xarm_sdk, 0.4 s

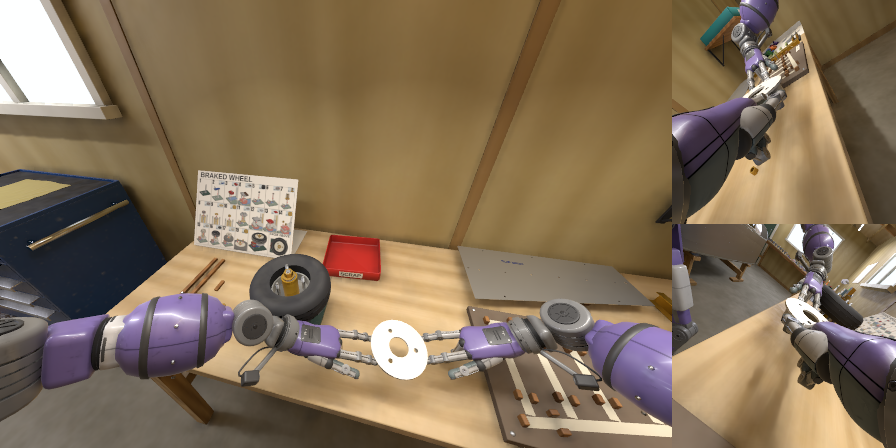R 368 -275 866, 4 23 -97, 7 97 24, 0, tips 55 104 74, 27 140 101, 5 40 64, -18 143 99. L 370 8 866, 3 -24 -97, -4 97 -24, 0, tips 55 -104 74, 31 -144 96, 6 -40 64, -18 -144 98. Base. Head 0 34. Camera 135 0 1411, 83 0 -56, 0 -100 0
right.set_servo_cartesian([368.0, -274.6, 866.0, 166.3, 1.2, 175.7])
right.set_gripper_position(0)
right.move_thumb(55.3, 104.0, 74.1)
right.move_index(26.5, 140.2, 101.1)
right.move_middle(5.1, 40.1, 63.7)
right.move_ring(-18.1, 143.4, 99.0)
left.set_servo_cartesian([369.9, 8.5, 866.1, -166.2, 1.2, -177.1])
left.set_gripper_position(0)
left.move_thumb(55.2, -104.2, 74.2)
left.move_index(31.2, -144.2, 95.5)
left.move_middle(5.5, -40.1, 63.8)
left.move_ring(-17.9, -144.5, 97.8)
base.move(0.0, 0.0, 0.0)
head.move(0.1, 34.4)

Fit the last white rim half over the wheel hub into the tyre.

right.set_servo_cartesian([368.3, -273.8, 899.4, 166.3, 1.2, 176.1])
right.move_thumb(56.2, 104.1, 74.0)
right.move_index(26.6, 144.0, 96.3)
right.move_middle(5.1, 40.1, 63.6)
right.move_ring(-17.3, 144.8, 98.1)
left.set_servo_cartesian([369.4, 8.2, 899.4, -166.2, 1.2, -176.6])
left.move_thumb(54.8, -103.9, 74.2)
left.move_index(20.9, -143.1, 97.1)
left.move_middle(5.5, -40.2, 63.7)
left.move_ring(-17.6, -144.3, 97.8)
base.move(-0.1, 0.0, 0.0)
